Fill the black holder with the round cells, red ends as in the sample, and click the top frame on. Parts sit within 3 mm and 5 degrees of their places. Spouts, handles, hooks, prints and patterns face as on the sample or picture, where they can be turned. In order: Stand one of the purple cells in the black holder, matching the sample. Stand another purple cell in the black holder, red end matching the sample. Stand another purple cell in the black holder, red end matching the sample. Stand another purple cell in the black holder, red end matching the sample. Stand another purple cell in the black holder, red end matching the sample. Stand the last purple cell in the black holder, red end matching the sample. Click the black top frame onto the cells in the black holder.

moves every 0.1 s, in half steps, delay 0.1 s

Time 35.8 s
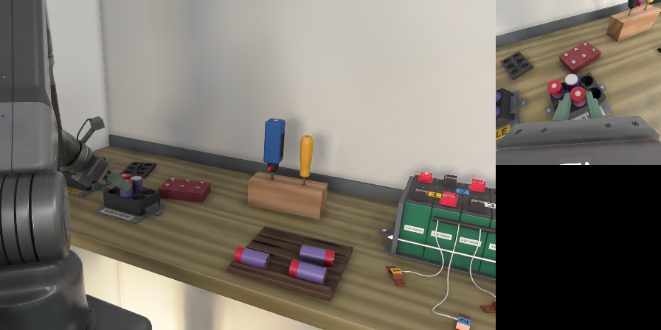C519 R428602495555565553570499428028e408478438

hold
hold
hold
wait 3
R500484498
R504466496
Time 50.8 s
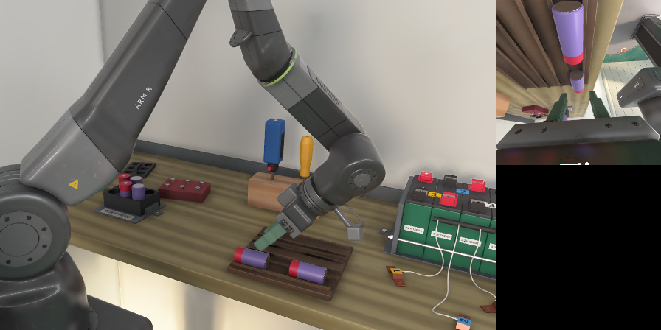C519 R509601431439575526461500408042e490482406

R498544498
R496536498
R496522500
R498508500
hold
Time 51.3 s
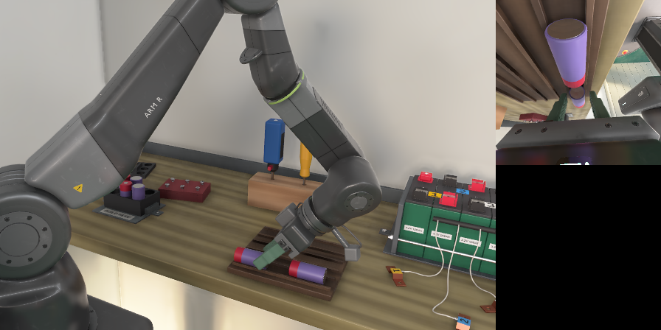C519 R509610431439575526461500408042e495487408

hold
R496498500500500498460
R496498500500500498460
R498500500500500500460
hold
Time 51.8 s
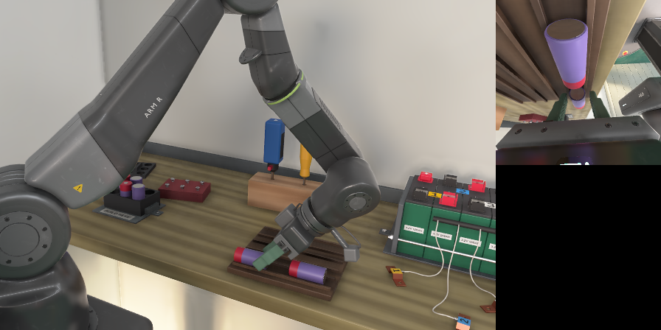C519 R509611431440576526461500408042e495487408

R498498498500502500471
hold
hold
hold
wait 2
R496484502
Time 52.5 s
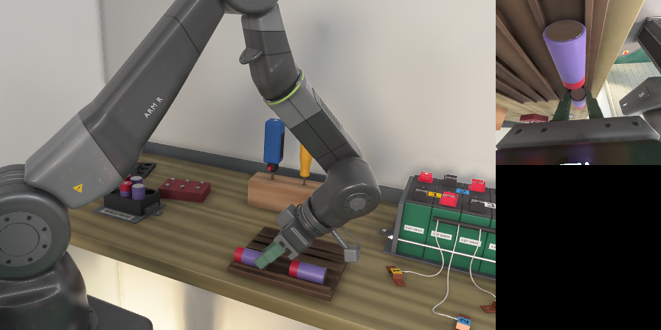C519 R509611431440576526460500408028e495487408

R490468505500498496500
R475450516503496486500
R460440529506494476500
R445440538506492468500
R439448544507490464500
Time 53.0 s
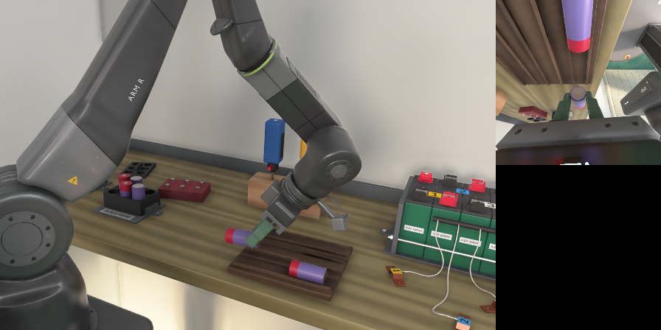C519 R503600436449582526464507407028e483478407

R436458548507490462500
R434462549507490462500
R432466549505490464500
R430470551505488464500
R430474551505488462500
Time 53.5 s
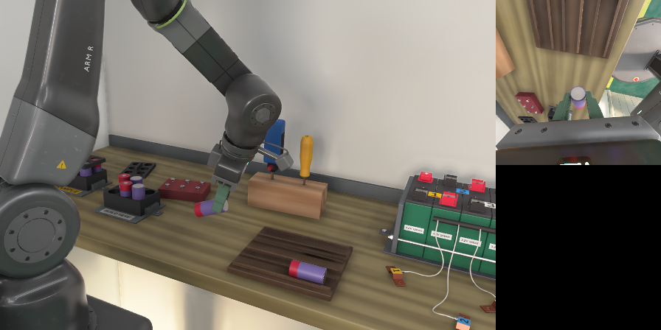C519 R486590449477594527478522405028e452463402

R430476551503488462500
R430478551501490464500
R430480553501490464500
R430482553501488464500
R430484553499488464500
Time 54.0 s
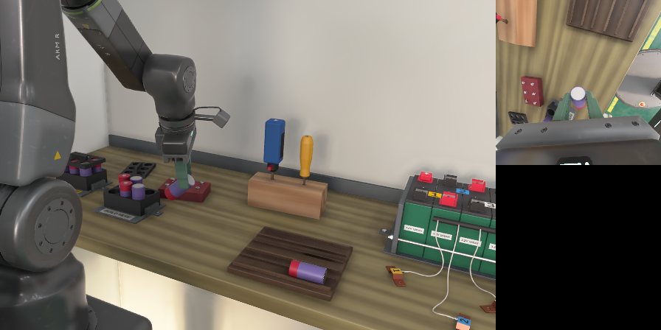C519 R467584463509596527498527404028e432458395

R428486555499488464500
R428488555499488464500
R430488555497490464500
R430490553495490462500
R430494555495490462500
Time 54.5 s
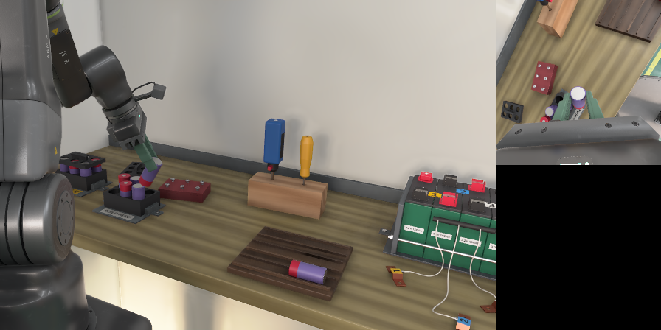C519 R448580478538589526517521404028e424460401

R430496555495490464500
R430498555493492463500
R430500553493492463500
R432508551492492467500
R436514548492494471500
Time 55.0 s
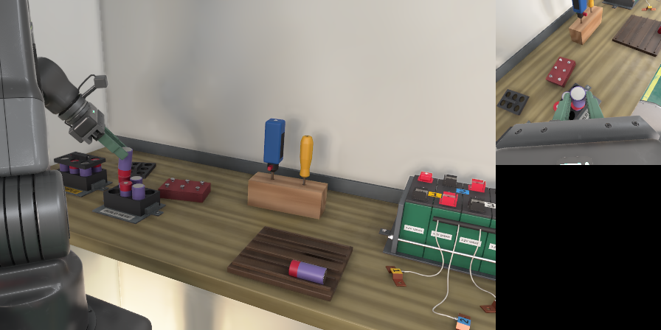C519 R428580493564572525530506405028e408467420

R455520535495496482500
R475520520
R492512505500500500500
hold
hold
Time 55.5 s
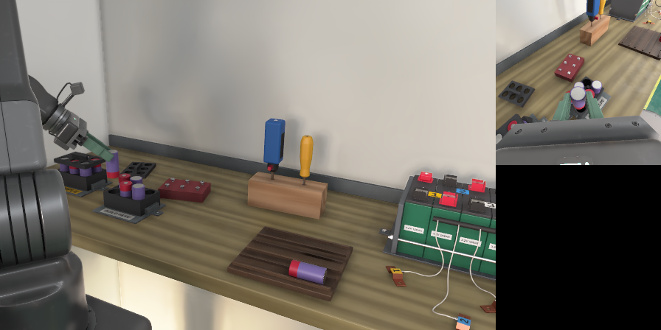C519 R419585500572565524532500405028e397476431

hold
hold
hold
R504498496
R506498496
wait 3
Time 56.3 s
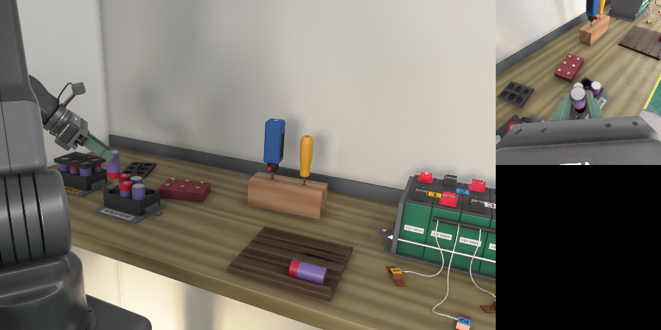C519 R420585500571566524532500405028e397476431

R498510498500498500500
R498522498
R498536498
R500542498
R502540498
R502534498
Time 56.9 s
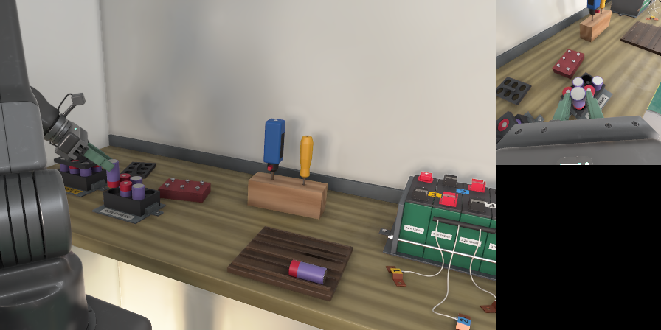C519 R419592500571565525533499406028e395479435

R500534498
R500540498500498500500
R500532498
R500520498500500500510
R500508498500500500506
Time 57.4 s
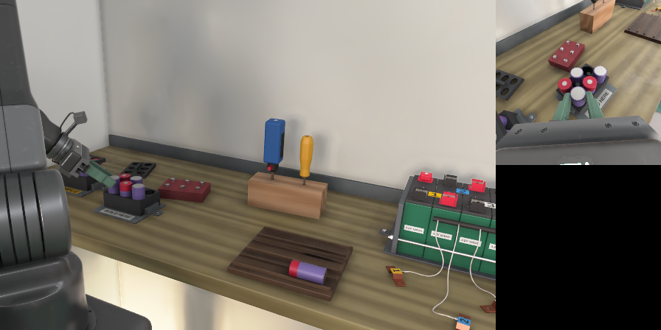C519 R420602500571565525534499406028e392485441

hold
hold
hold
hold
hold
hold
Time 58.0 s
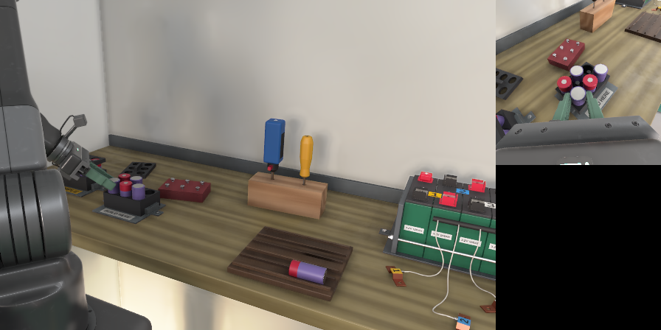C519 R419603500572565525534499406028e392486442

hold
R502498498
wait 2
R500484498
R504466496
R525452482500504502500
R553446464500508504508
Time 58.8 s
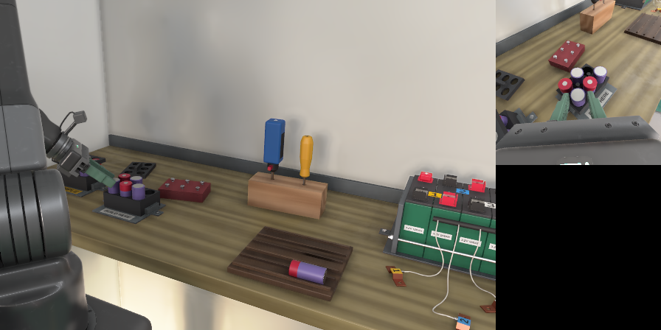C519 R420600499571565525534499406034e393484440

R574456447502512506500
R587472438501516508500
R591482434499520508500
R593486432500520506500
R593490432502520506500
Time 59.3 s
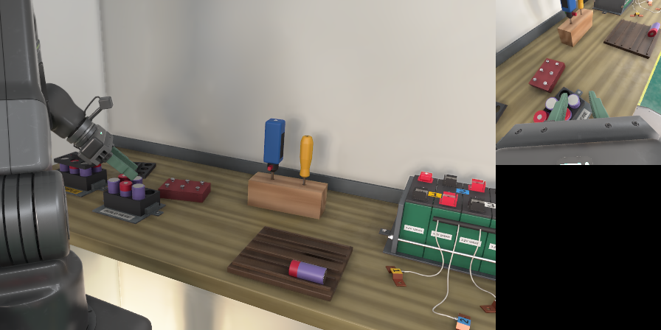C519 R439590486570570517522501402042e407472429

R593492432502520506500
R593494432500520506500
R593496432500520506500
R593498432500520504500
R593500432500520504500
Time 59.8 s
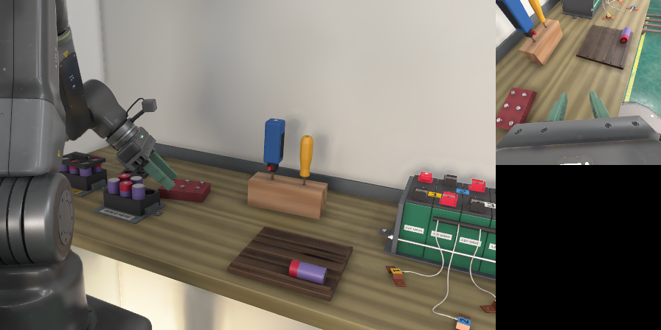C519 R464588468567574504504502400042e422466421

R593502434500522504500
R593502434500522502500
R591504434498520500500
R591506432498520500500
R591508434500520500500
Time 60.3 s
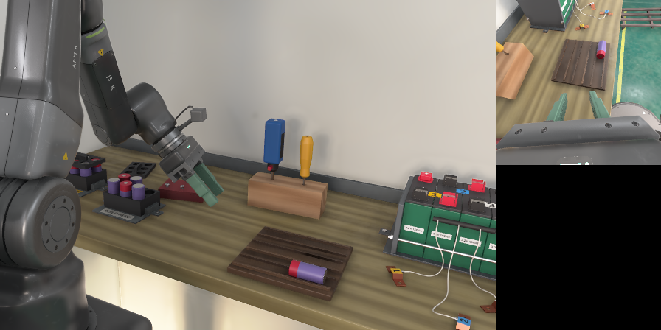C519 R489589450564576491484501401042e436465416

R591510434500522500500
R591514436498522500500
R591520438498520500500
R586526440498518498500
R576532445498514498500
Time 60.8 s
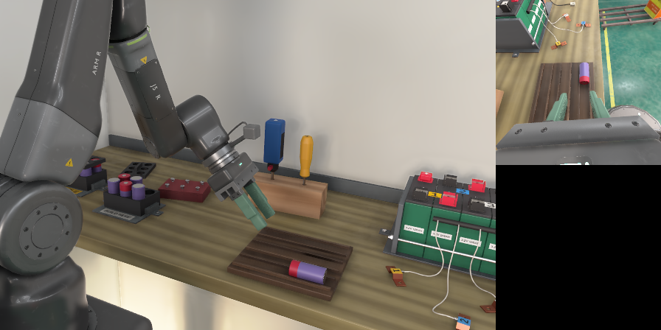C519 R514593433560577478465500406042e452467415

R551532466500508498500
R525528482
R508516495
hold
R498498500
